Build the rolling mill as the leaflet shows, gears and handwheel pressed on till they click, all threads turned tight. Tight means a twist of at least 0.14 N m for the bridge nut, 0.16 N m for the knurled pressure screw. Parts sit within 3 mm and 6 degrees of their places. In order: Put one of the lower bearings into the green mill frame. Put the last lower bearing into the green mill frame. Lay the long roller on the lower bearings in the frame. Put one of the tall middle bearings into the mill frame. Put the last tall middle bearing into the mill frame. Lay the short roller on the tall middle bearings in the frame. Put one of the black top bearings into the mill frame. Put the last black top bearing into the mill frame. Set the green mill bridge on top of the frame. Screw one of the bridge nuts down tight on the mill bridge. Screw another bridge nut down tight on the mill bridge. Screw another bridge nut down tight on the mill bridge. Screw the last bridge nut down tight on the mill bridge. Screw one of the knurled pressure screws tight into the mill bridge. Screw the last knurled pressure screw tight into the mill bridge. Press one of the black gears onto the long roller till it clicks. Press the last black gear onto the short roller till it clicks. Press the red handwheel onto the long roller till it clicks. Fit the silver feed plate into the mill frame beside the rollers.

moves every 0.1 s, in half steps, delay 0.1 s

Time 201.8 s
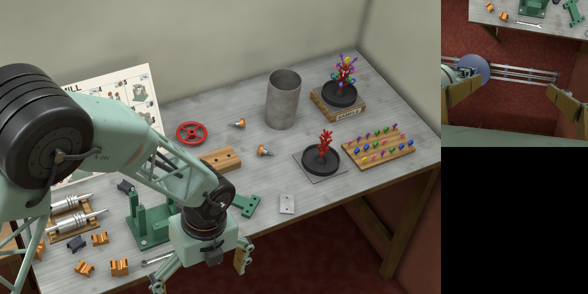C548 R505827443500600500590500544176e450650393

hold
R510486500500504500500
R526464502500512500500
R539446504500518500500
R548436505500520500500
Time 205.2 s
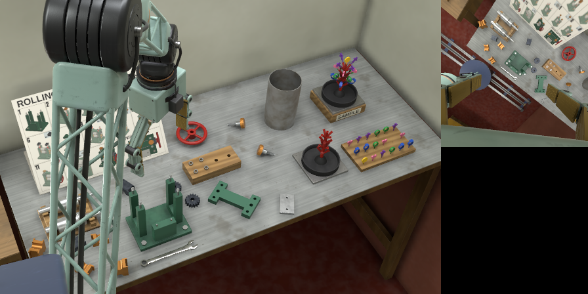C548 R476811529501600499551500586176e464648442

B453457584
B451462583
B451466580
B452470578
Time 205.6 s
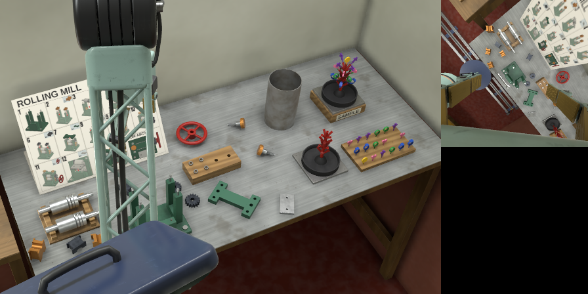C548 R460811540501600500527500596176e471648452

B452474576
B453479573
B456483569
B459486565
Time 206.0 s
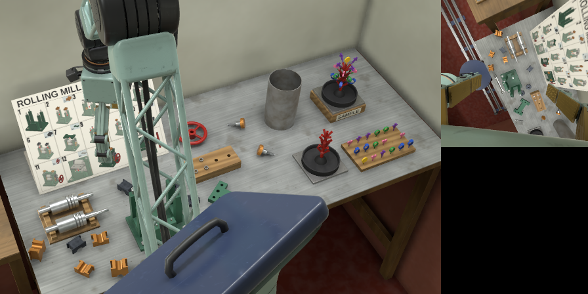C548 R445811539501600500505500600176e476648456

B463490560
B467493556
B470495550
B474496544
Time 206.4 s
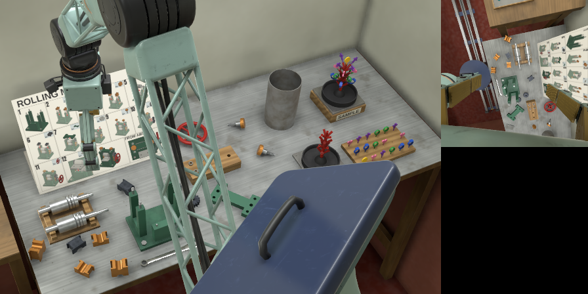C548 R434811532501600500486500599176e480648457

B478498539
B482500533
B486499526
B489499519
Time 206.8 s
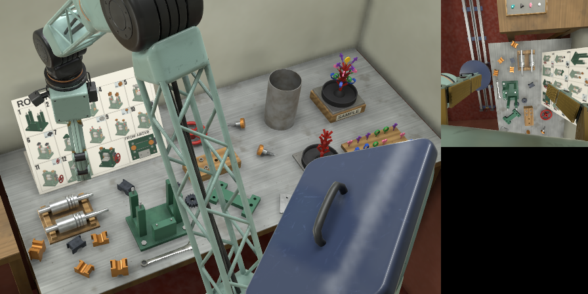C548 R428811524501600500474500597176e483648455

B493501513
hold
hold
hold
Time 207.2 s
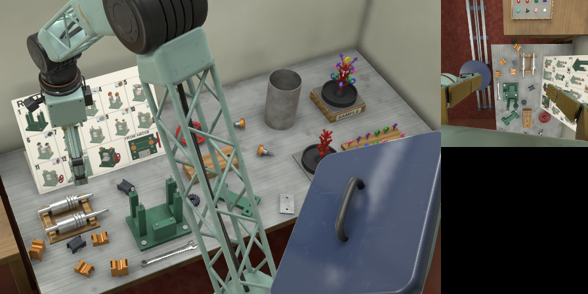C548 R426810521500600500470500595176e484648454

hold
hold
hold
hold
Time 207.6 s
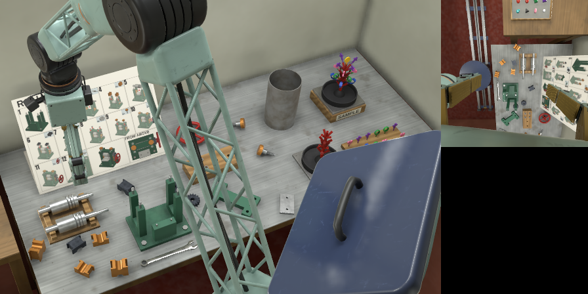C548 R425811522500600500470500595176e484648454

R500502500
R500508500e500508500
R500518500e500518500
R500528500e502530499
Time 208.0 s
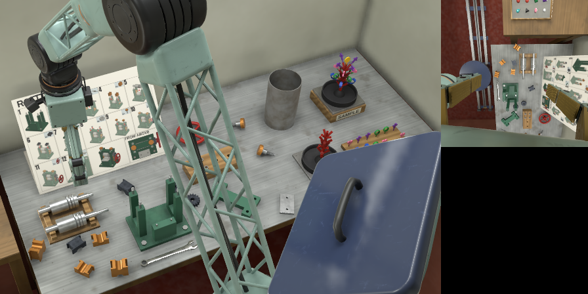C548 R426812521500600500470500595176e483649454

R500538500e502538499
R500546500e498544501
R500554500e496546505
R500550500e497544502
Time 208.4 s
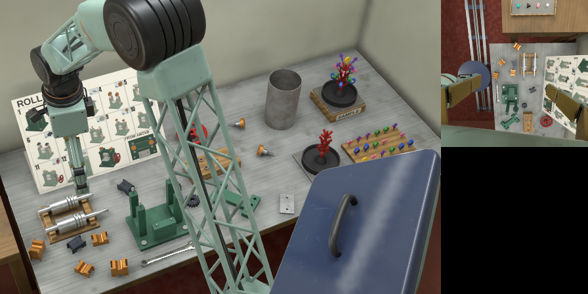C548 R425821522500600500470500595176e483657455

R500544500e498542501
R500538500e502540499
R500540500e502540499
R500542500e500540500
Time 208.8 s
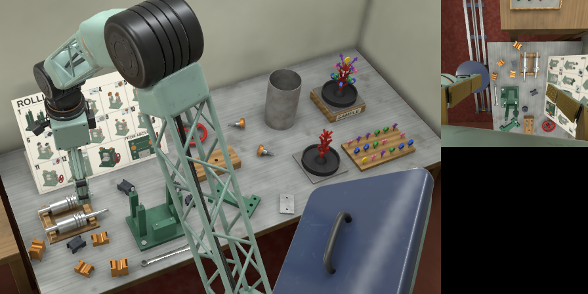C548 R425831522500600500470500595176e483666455

R500540500e500540500
R500540500e502540499
R500540500e502540499
R500542500e500540500
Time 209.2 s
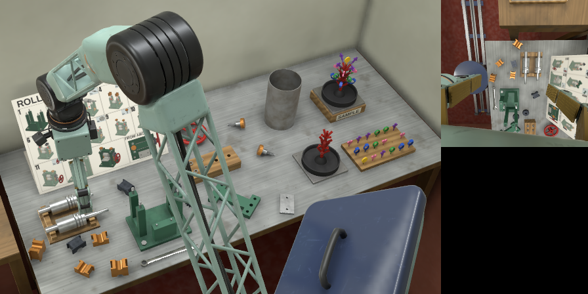C548 R426840521500600500470500595176e483675455

R500538500e502540499
R500538500e502540499
R500542500e500540500
R500542500e500540500
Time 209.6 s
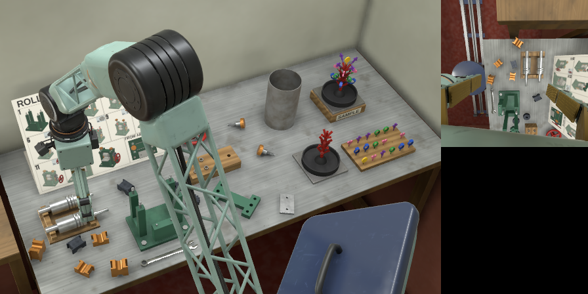C548 R425849521500600500470500595176e483684455

R500538500e502540499
R500538500e502540499
R500536500e502538499
R500528500e504536495
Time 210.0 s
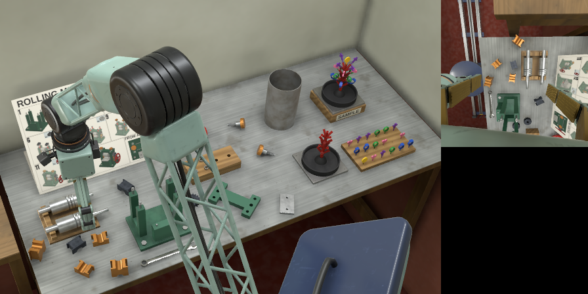C548 R425858522500600500470500595176e483693455

R500516500e505524494
hold
hold
R500502500
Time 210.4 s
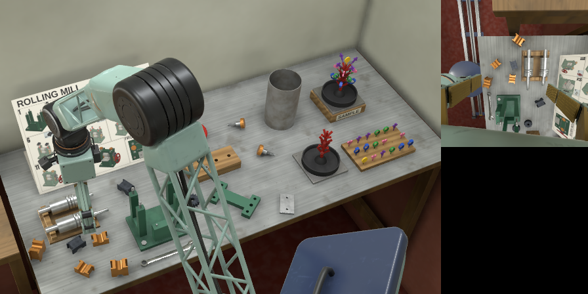C548 R426860521500600500470500595176e484698454

hold
hold
R508524501500500500460
R517548503500500500460
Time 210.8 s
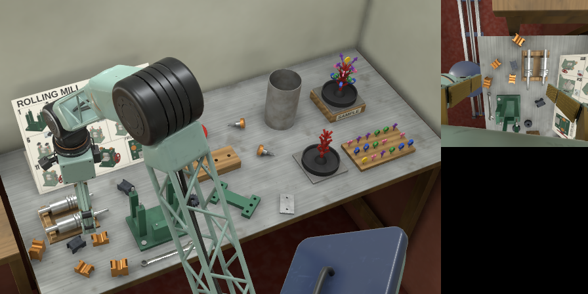C548 R426861521500600500470500595176e484698454

R524574503500498500460
R530586501500498500460
R526586502500500500460
R517572503501500502460
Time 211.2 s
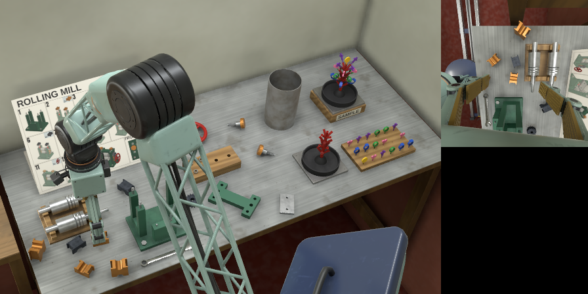C548 R431878522500600499469501595136e480702462

R510552500503500500460
R504534499502500499460
R500516500500500500460
R498506501500500500460
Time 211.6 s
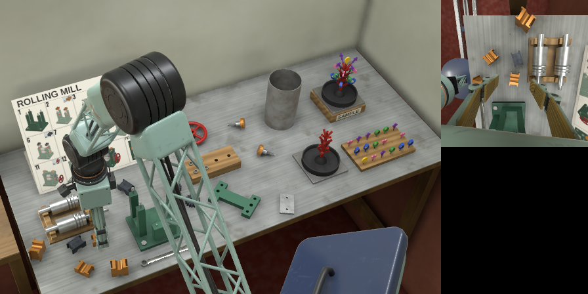C548 R433888522500600500469500595087e476707469

R500498500500500500466
hold
hold
R500514500
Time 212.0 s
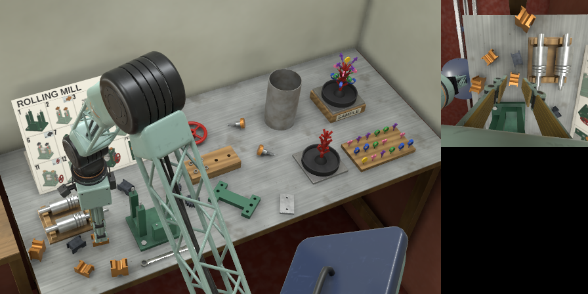C548 R433888522500600500469500595045e476707469

R500532497
R500542497
R502538499
R501524502
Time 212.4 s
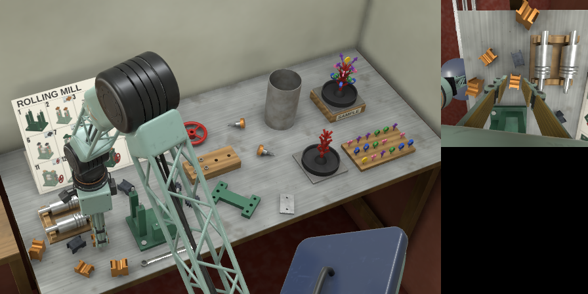C548 R433895522500600499469501595045e473710472

R500508500
hold
R500500500502500499460
R500502500502500499460
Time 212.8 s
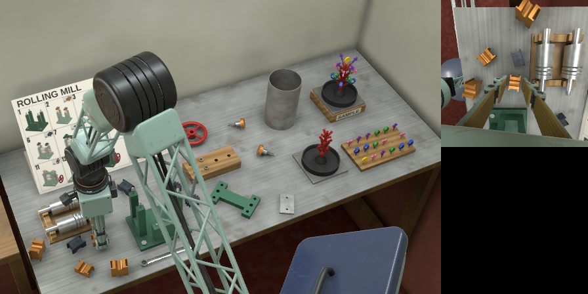C548 R433897522500600500469500595045e472712474

R500502500500500500460
R500500500500500500460
R500500500500500500471
hold
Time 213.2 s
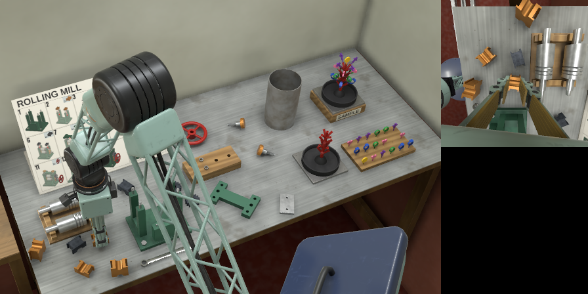C548 R433897522500600500469500595028e471712474

hold
hold
R503470500500502500500
R507440503500510500500
R522412507500530500500
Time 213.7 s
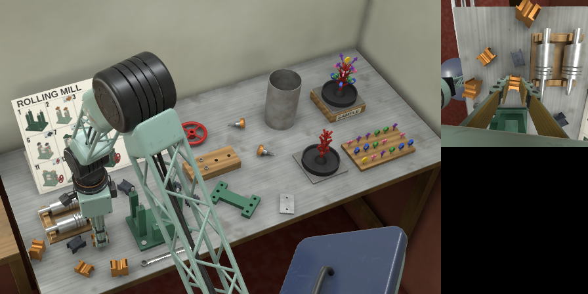C548 R433895522500600500470500595028e472710473

R535404515500552500500
R544400518498566501500
R547406521500572500500
R548410520498574497500
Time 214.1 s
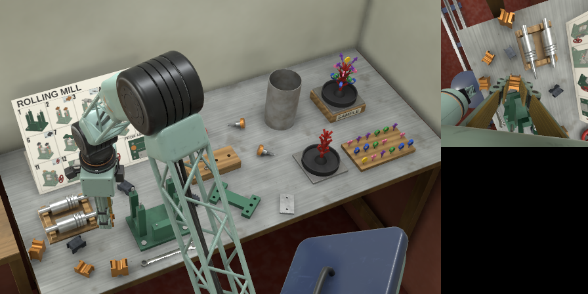C548 R440875525499600501504500600028e486700462

R550410519498574497500
R549420522500574497500
R548434520500574497500
R545458519500568497500
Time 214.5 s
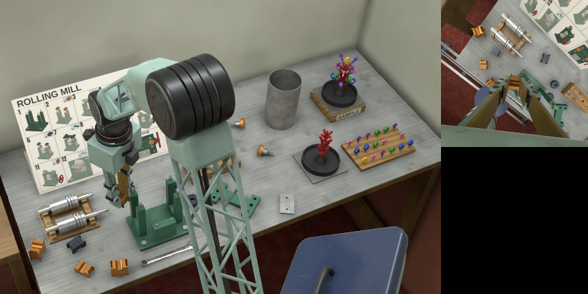C548 R451856529499600500557501582028e498693453

R539484517499560498500
R526522513499544498500
R519548509500526497500
R508552504500512497500
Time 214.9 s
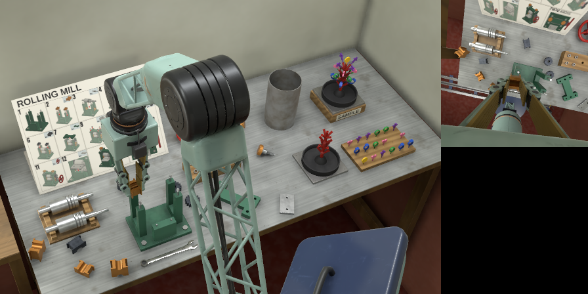C548 R459852532499600500587501549028e503692452

R503536500
R499518498
R500506500
hold
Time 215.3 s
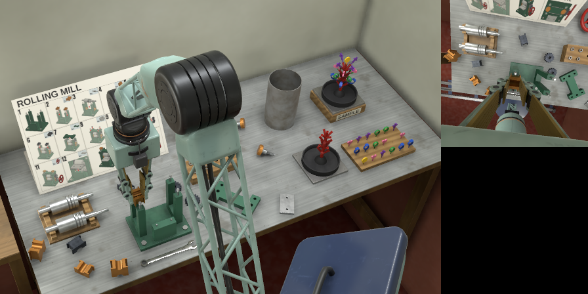C548 R460861532500600500590500545028e500695457

R500498500
hold
R500504500
R500510500497500500500
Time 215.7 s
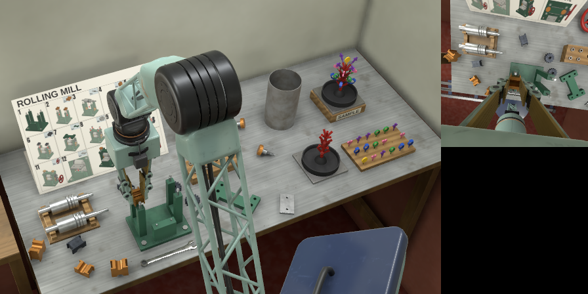C548 R460861532500600500589500545028e500695457

R499514498
R500516500
R500536500
R500556500
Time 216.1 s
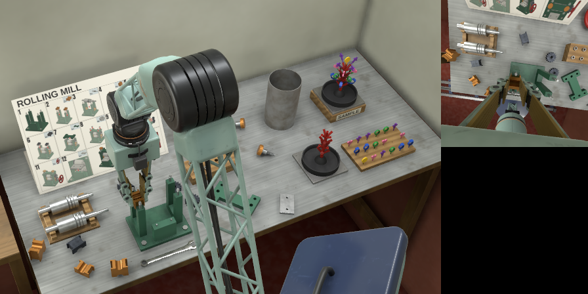C548 R460864532500600498590500545028e499696460

R500570500
R500570500
R500566500
R500552500
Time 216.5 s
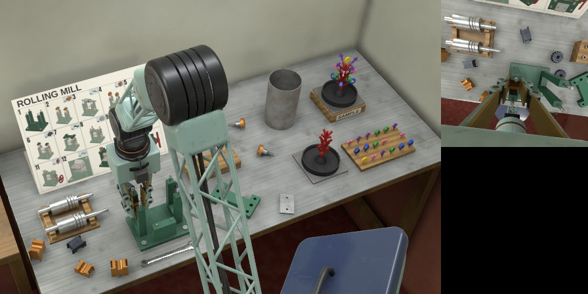C548 R460878532500600498590500545028e494701469

R500536500
R500522500
R500508500
hold
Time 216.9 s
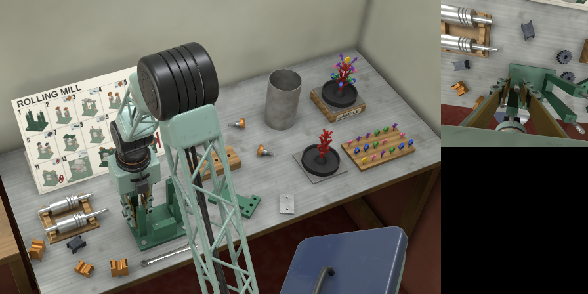C548 R460887532500600499589500545028e491705475

hold
R500502500500500500510
hold
hold
hold
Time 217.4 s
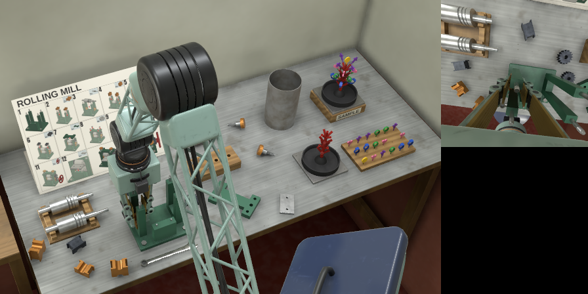C548 R460887532500600498589500545035e491705475

hold
hold
R500482500
R500452500
R500420500
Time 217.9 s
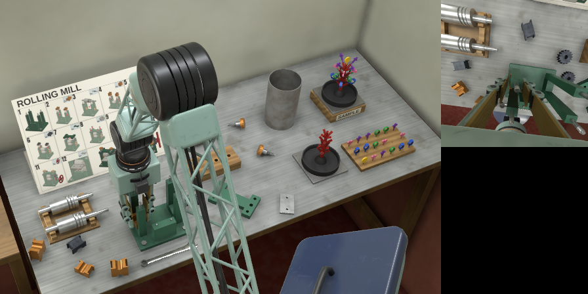C548 R460886532500600498589500545038e491704474

R500396500
R499386498
R497388495
R484416484499492498507
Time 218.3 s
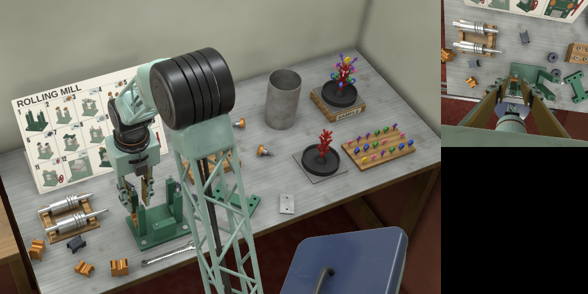C548 R460865532500600499589500545038e499696460

R466448465499480498500
R449490448499472498500
R438532436499466498500
R436562433498464501500
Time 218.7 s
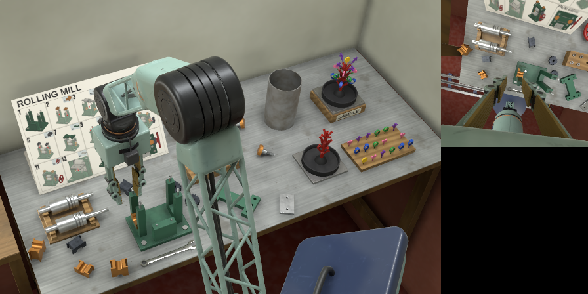C548 R453853525501600500583499556045e500692449

R437578434500466503500
R440584435498466504500
R438586436498466504500
R440584439498468504500
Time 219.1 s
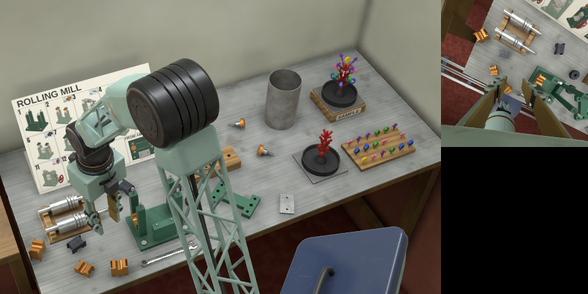C548 R439868511502600501566498575045e488695451

R447578442498470504500
R457562452498474504500
R470544467498482504500
R485524482498490504500
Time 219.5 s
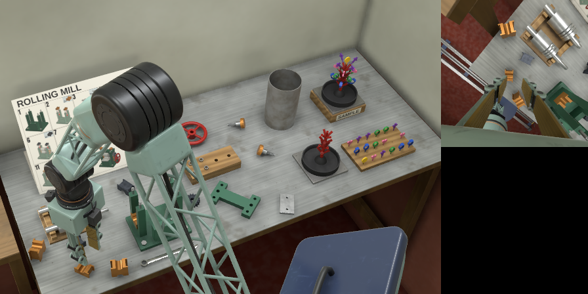C548 R427884499502600501547498588045e474701454

R493510493
hold
hold
hold
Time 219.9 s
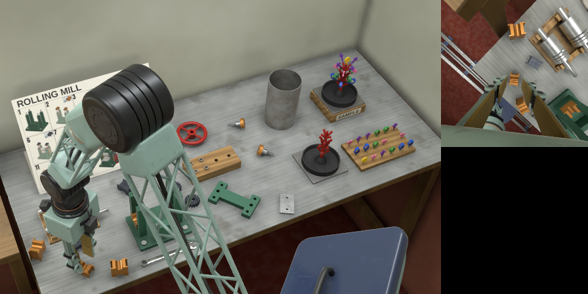C548 R425888497500600501543499590045e471703455

R502522499
R502544496
R500548497
R500534500500498500500
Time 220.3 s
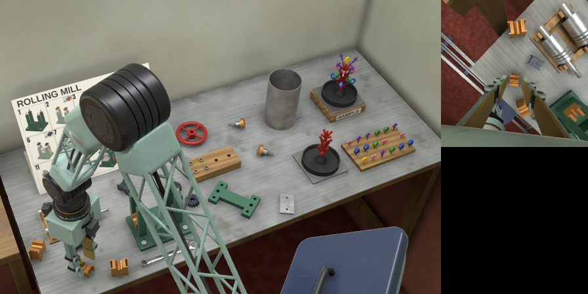C548 R425892497500600500543500590046e468705457

R500518500
hold
hold
R498500501501500502460
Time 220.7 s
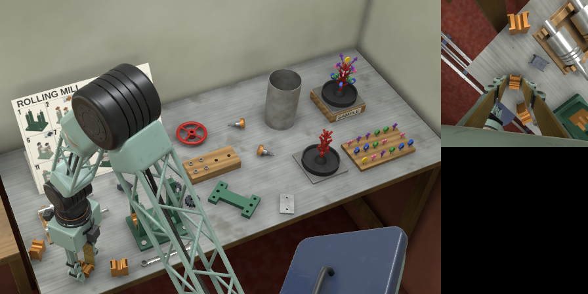C548 R426897497500600500542500591045e465708460

R500500500500500500460
R500500500500500500460
R500500500500500500463
hold
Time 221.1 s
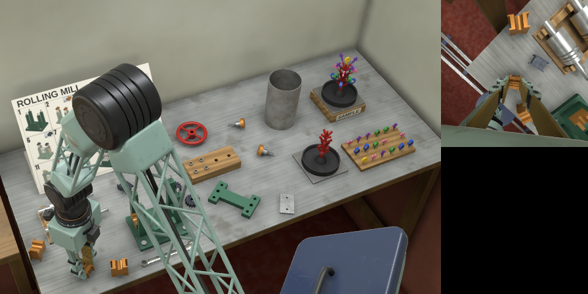C548 R425897497500600500542500591029e465708460

hold
hold
hold
R502472503
R507440507500504500500
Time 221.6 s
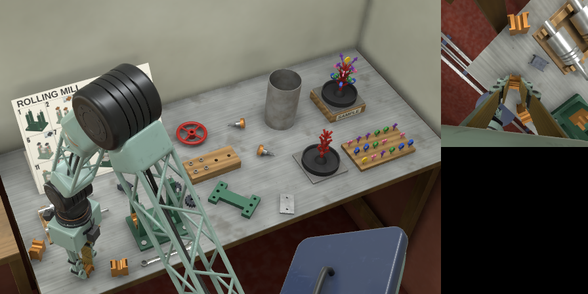C548 R425897497500600500542500591028e465708460

R528416522500510500500
R548414540500516500500
R563414551497520500500
R568420555499522498500
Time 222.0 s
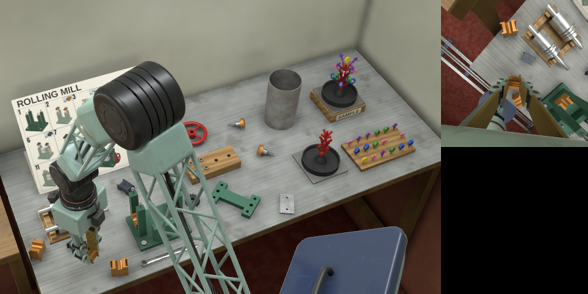C548 R431881501499600500548500587028e478699453

R570424558500522497500
R572422557502522496500
R570424558502524496500
R571428560502524496500
